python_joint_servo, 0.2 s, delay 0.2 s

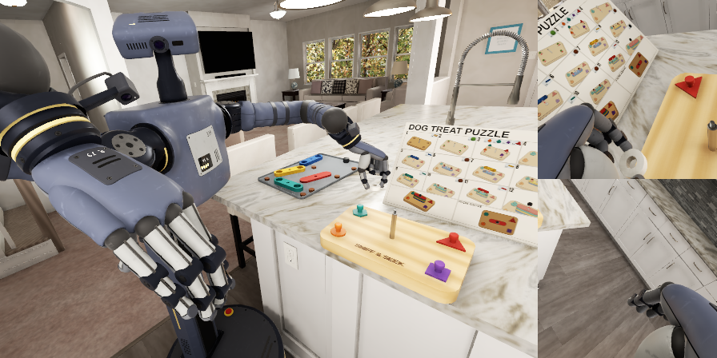R joints 45 124 -29 122 113 -58 14, 366 -440 1233, 0 0 -100, 100 0 0, 96, tips 15 -12 123, 21 106 124, 4 106 125, -13 107 122, -28 104 102. L joints 83 45 -82 114 49 -85 96, 567 157 1063, 8 -19 -98, -92 -40 0, 15, tips 15 -26 125, 15 -69 126, 7 -43 67, -10 -42 59, -21 -40 54. Torso joints 757. Base. Camera 540 -584 1409, -35 85 -40, 94 34 -9
right.servo_j([0.787, 2.170, -0.505, 2.135, 1.965, -1.013, 0.251])
right.gripper.move(0.096)
right.move_thumb(0.015, -0.012, 0.123)
right.move_index(0.021, 0.106, 0.124)
right.move_middle(0.004, 0.106, 0.125)
right.move_ring(-0.013, 0.107, 0.122)
right.move_little(-0.028, 0.104, 0.102)
left.servo_j([1.446, 0.790, -1.439, 1.983, 0.857, -1.478, 1.671])
left.gripper.move(0.015)
left.move_thumb(0.015, -0.026, 0.125)
left.move_index(0.015, -0.069, 0.126)
left.move_middle(0.007, -0.043, 0.067)
left.move_ring(-0.010, -0.042, 0.059)
left.move_little(-0.021, -0.040, 0.054)
torso.move(0.757)
base.move(0.000, 0.000, 0.000)

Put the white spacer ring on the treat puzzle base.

right.servo_j([0.788, 2.170, -0.511, 2.140, 1.962, -1.008, 0.253])
left.servo_j([1.473, 0.527, -1.462, 1.748, 0.843, -1.459, 1.657])
left.gripper.move(0.000)
left.move_thumb(0.016, -0.033, 0.123)
left.move_index(0.016, -0.061, 0.124)
left.move_middle(0.007, -0.044, 0.067)
left.move_ring(-0.010, -0.042, 0.060)
left.move_little(-0.021, -0.040, 0.055)
torso.move(0.759)
